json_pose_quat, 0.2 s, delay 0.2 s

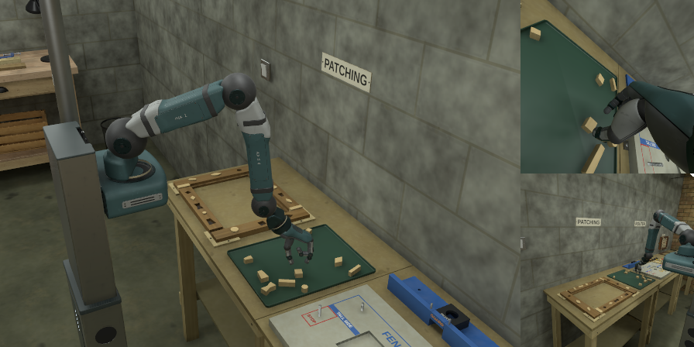R 501 -229 65, -3 -8 -100, 93 -37 0, 20, tips 15 23 125, 15 71 125, 6 44 74. Base. Camera -255 -1377 1073, 42 78 -46, 88 -47 0
{"arm": {"position": [0.501, -0.229, 0.065], "rotation": [0.024, 0.828, 0.559, -0.037], "gripper": 0.020, "thumb": [0.015, 0.023, 0.125], "index": [0.015, 0.071, 0.125], "middle": [0.006, 0.044, 0.074]}, "base": [0.000, 0.000, 0.000]}

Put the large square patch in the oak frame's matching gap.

{"arm": {"position": [0.501, -0.229, 0.049], "rotation": [0.024, 0.827, 0.560, -0.036], "thumb": [0.016, 0.023, 0.125]}, "base": [0.000, 0.000, 0.001]}
